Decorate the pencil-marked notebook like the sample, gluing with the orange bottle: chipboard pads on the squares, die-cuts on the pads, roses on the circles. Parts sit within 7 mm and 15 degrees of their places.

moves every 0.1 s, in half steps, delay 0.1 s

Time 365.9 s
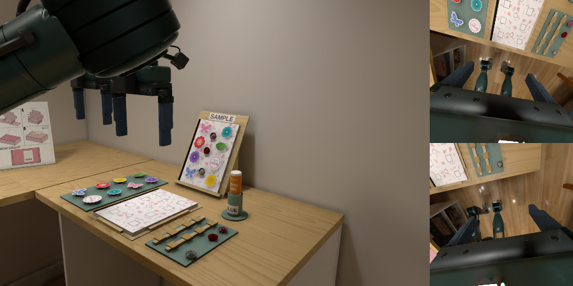C513 R472535390499600499580500440110e485491317 L426535448500600500580500440110e354498458

hold
B504500500
B515501499
B529503498
B543504497
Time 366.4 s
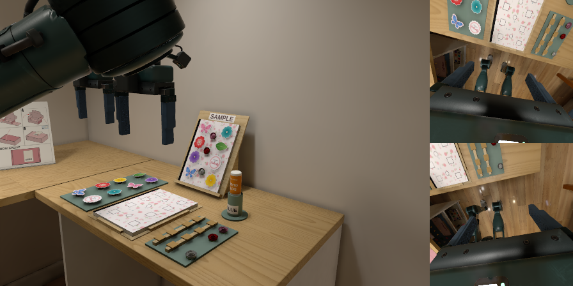C513 R473535393500600500580500440110e486491319 L428535451500600501580500440110e356498460

B553505496
B559505496
B560505496
B558505496
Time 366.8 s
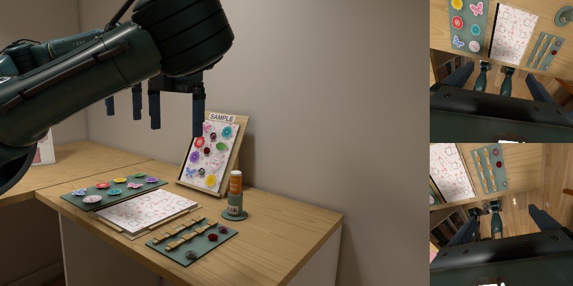C513 R486535412499600499579500439110e497491336 L441535470500600500579500439110e368498478

B551505496
B541504497
B528502498
B514501499
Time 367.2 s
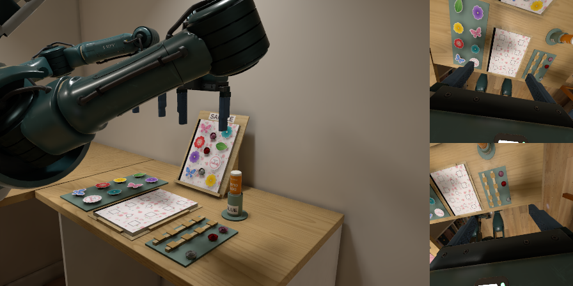C513 R498535429499600499579500439110e509491353 L454535487500600500579500438110e381498497

hold
hold
hold
hold
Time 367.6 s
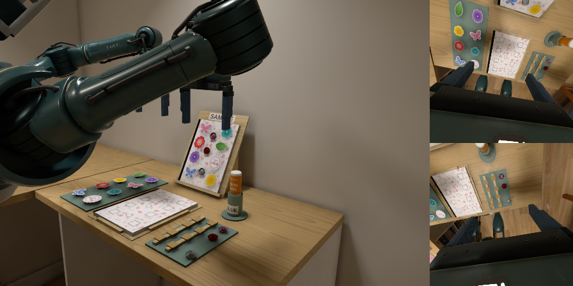C513 R498535429499600499579500438110e511491356 L454535488500600500579500438110e383498500

hold
hold
R507514514500500500460 L482510506500500500462
R518530531500500500460 L464524513
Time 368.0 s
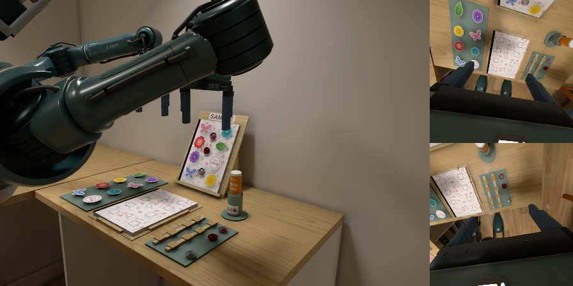C513 R499536430499600500579500438109e511491357 L453536488500600500579500438105e382498501

R527546550500500500460 L443540524
R534558564500500500460 L427548530
R538566570501500498468 L418552531
R539568572e503514566 L417554533
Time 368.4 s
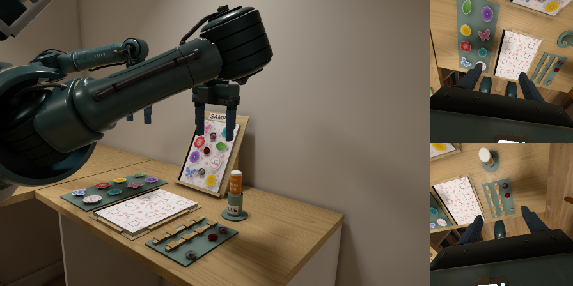C513 R506548443499600499579500438072e512494368 L439545494500600501579500438072e367504508

R539568572e500516569 L415556532500502500500
R539568572e499526571 L417554533
R539568572502502501500e496532572 L418554531
R538564570 L423550529
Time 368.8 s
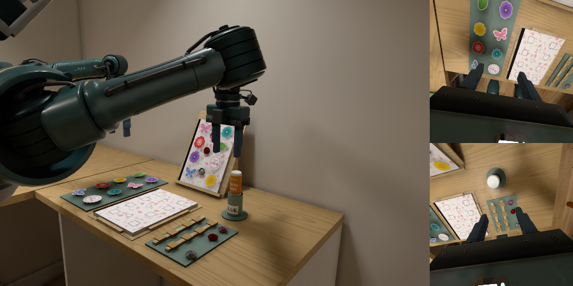C513 R513561456500600499579500438058e512497379 L423556500501600501578500438072e352510511

R530550553 L439540522
R520534536 L458526517
R511516520 L479514509
R503506508501500498500
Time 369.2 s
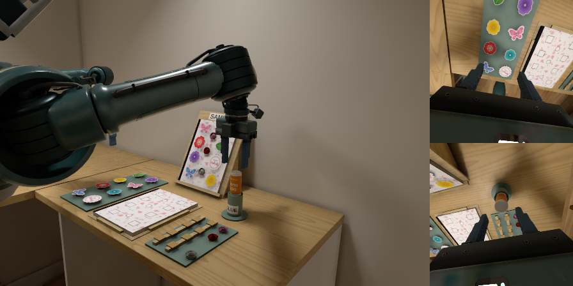C513 R518570466499600500578500438058e511504392 L412563505500600501578500438072e338515511

L498500499
hold
hold
hold
R504516500
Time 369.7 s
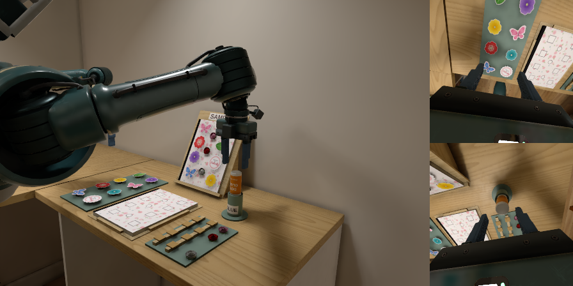C513 R519570467500600500578500438058e510504393 L411563505500600501578500438072e337515511

R506534500
R504552500
R502558501
R502552501
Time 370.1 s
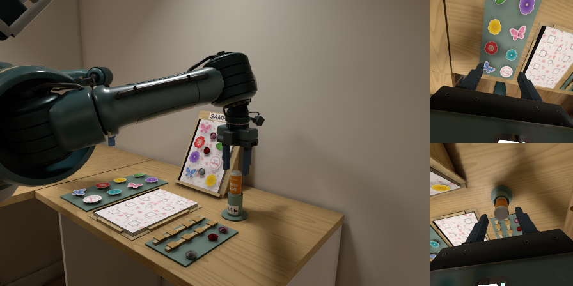C513 R519578467500600500578500438058e511509394 L411563505500600501578500438072e337515511

R502538501
R500522500
hold
hold
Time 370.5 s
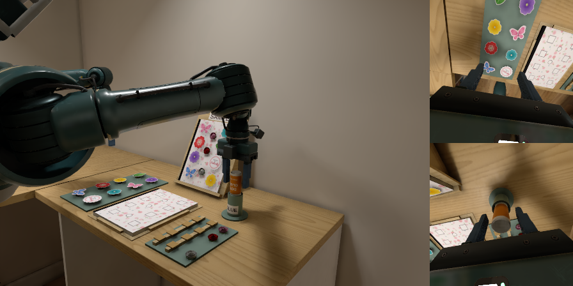C513 R520585467500600500578500438058e511511394 L411563505500600501578500438072e337515511

hold
R500500500500500500467
hold
hold
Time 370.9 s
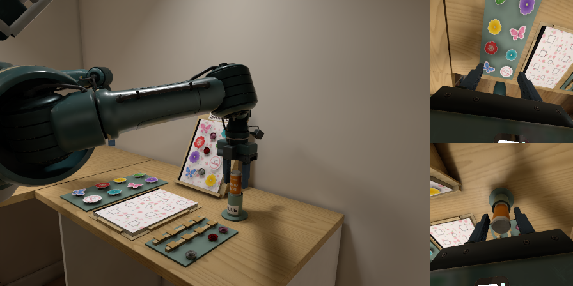C513 R520585467500600500578500438043e511511394 L411563505500600501578500438072e337515511

hold
hold
hold
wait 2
R500488500
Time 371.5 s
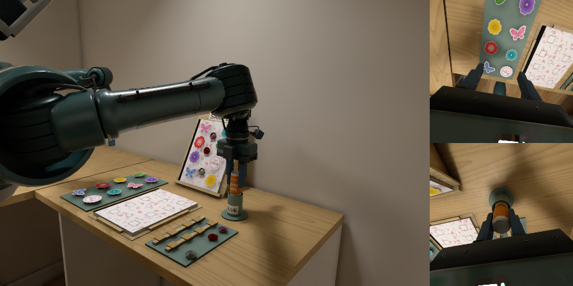C513 R520585467500600500578500438030e511511394 L411563505500600501578500438072e337515511

R500470500
R498444499e496468494
R497420501
R476422505
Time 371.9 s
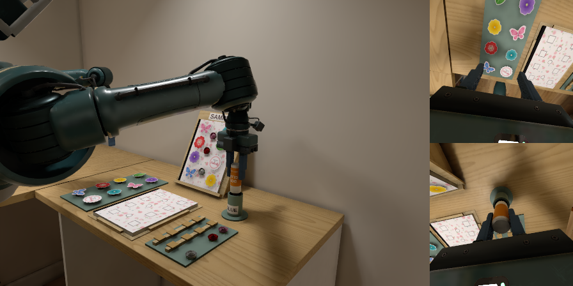C513 R520577467500600500578500438030e511508393 L411563505500600501578500438072e337515511

R443450518
R417486524500500500500
R406508528
R404524528e481496535
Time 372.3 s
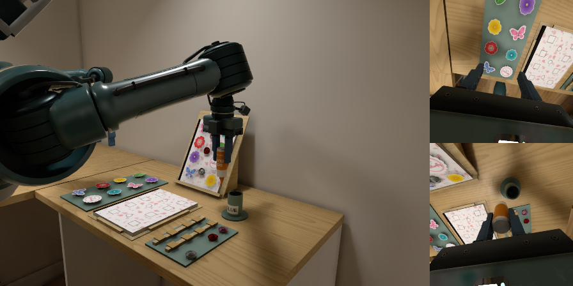C513 R507569471500600500578500438030e509502395 L411563505500600501578500438072e337515511

R404534528e477496540
R409540525
R414542525
R431542521
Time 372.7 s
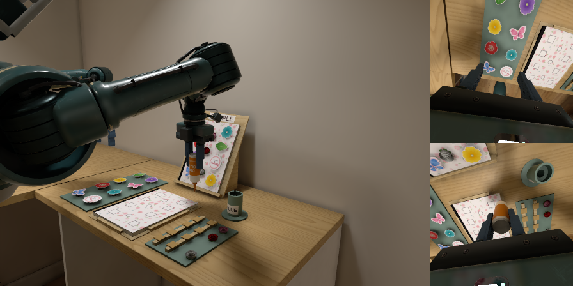C513 R487576476500600500578500438030e504502404 L411563505500600501578500438072e337515511

R455536514
R478526506
R492512503
hold
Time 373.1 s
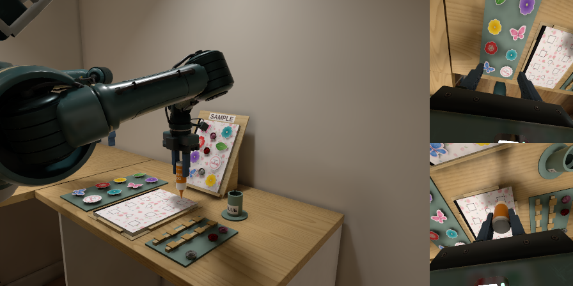C513 R478583479500600500578500438030e501505410 L411563505500600501578500438072e337515511

hold
hold
R503508499
R503518499
R503520499
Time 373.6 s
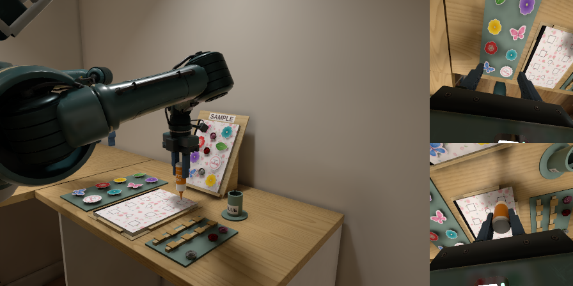C513 R478585479500600500578500438030e501506410 L411563505500600501578500438072e337515511

R502512501
R498496499
R493484495500498500500
R482482480
